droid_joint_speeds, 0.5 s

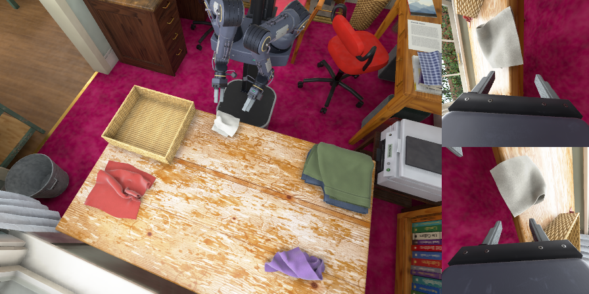R joints -38 76 -26 130 8 -60 -58, 432 -78 813, 72 15 -68, 69 -19 69, 60. L joints -25 83 -21 128 2 -78 -83, 428 86 791, 78 -23 -58, -57 11 -81, 87. Torso joints 566. Base. Camera 1133 221 1837, -38 -17 -91, -33 94 -4

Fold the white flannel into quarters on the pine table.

[0.02, 0.27, -0.08, -0.04, -0.09, -0.41, -0.11, 0.46, 0.13, 0.13, 0.05, -0.11, -0.11, -0.19, -0.23, 0.18, -0.001, 0.000, 0.000, 0.000]
